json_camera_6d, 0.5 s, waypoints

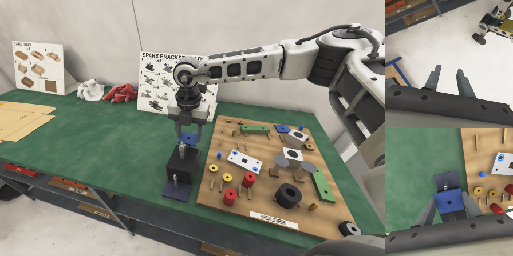R -11 26 489, 0 76 65, 97 17 -20, 58. L -495 211 181, 0 76 64, 69 47 -55, 36. Base. Head -20 40. Camera 1256, 0 -76 -65
{"right": {"position": [-0.011, 0.026, 0.489], "rotation": [0.259, -0.623, 0.738, 0.966, 0.168, -0.197], "gripper": 0.058}, "left": {"position": [-0.495, 0.211, 0.181], "rotation": [0.725, -0.442, 0.528, 0.689, 0.469, -0.553], "gripper": 0.036}, "base": [0.000, 0.000, 0.000], "head": [-0.350, 0.701]}

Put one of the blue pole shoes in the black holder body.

{"right": {"position": [-0.010, 0.020, 0.515], "rotation": [0.250, -0.629, 0.736, 0.968, 0.163, -0.190], "gripper": 0.047}, "left": {"position": [-0.495, 0.211, 0.181], "rotation": [0.725, -0.442, 0.528, 0.689, 0.469, -0.553], "gripper": 0.036}, "base": [0.000, 0.000, 0.000], "head": [-0.349, 0.701]}
